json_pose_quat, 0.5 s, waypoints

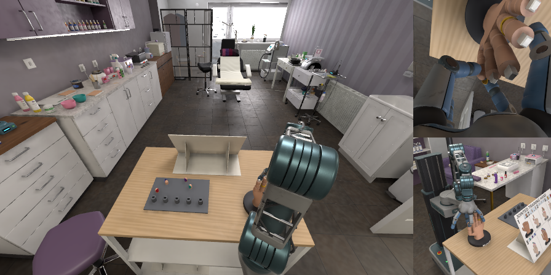R 493 -111 178, 2 -10 -100, 95 -32 5, 11, tips 0 -15 155, 97 0 156, 0 15 155, -97 0 156. Base. Camera 26 173 752, 80 9 -59, 11 -99 0
{"arm": {"position": [0.493, -0.111, 0.178], "rotation": [0.044, 0.813, 0.580, -0.021], "gripper": 0.011, "thumb": [0.000, -0.015, 0.155], "index": [0.097, 0.000, 0.156], "middle": [0.000, 0.015, 0.155], "ring": [-0.097, 0.000, 0.156]}, "base": [0.000, 0.000, 0.000]}

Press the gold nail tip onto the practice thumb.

{"arm": {"position": [0.493, -0.111, 0.168], "rotation": [0.043, 0.813, 0.580, -0.022], "gripper": 0.001, "thumb": [0.000, 0.008, 0.141], "middle": [0.000, -0.023, 0.125]}}
